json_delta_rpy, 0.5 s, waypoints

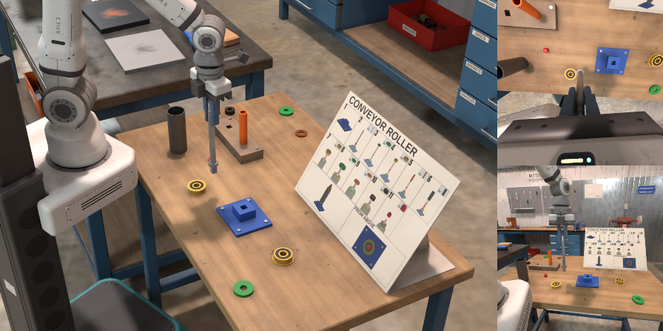R 274 -267 1038, 1 1 -100, -23 -97 -1, 15. Camera -757 -1294 1943, 61 54 -59, 66 -75 0

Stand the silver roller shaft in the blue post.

{"arm": {"position": {"x": -28.0, "y": -110.2, "z": -21.7}, "rotation": {"roll": -0.3, "pitch": 0.3, "yaw": 0.0}, "grip": 0.00}}
